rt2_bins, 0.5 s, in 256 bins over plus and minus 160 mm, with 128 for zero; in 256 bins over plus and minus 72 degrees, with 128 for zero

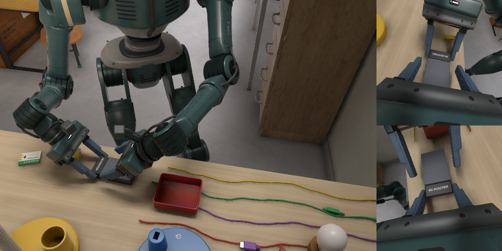R 393 -229 20, 36 57 -74, 84 -54 0, 59. L 420 -186 46, -41 -65 -64, -84 54 0, 80. Base. Camera 956 -160 676, -68 23 -70, 31 95 1

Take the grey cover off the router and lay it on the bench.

0 128 128 128 128 128 128 151 126 125 119 128 128 128 70 128 128 128
